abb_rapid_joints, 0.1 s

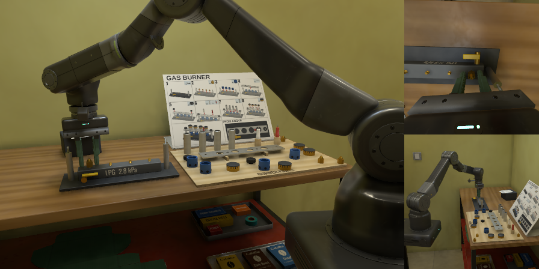R joints -66 62 47 0 72 -135, 398 597 59, 0 0 -100, -36 93 0, 26. Torso joints 435. Base. Camera -409 337 325, 97 -6 -24, -6 -100 -1
MoveAbsJ [-65.9,61.5,46.7,0.2,71.5,-135.1], vmax, fine, tool0;
g_MoveTo 25.6;
Set_torso [435.4];
Set_base [0.0,0.0,0.0];

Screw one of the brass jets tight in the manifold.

g_MoveTo 9.3;
Set_base [0.0,-0.1,0.0];
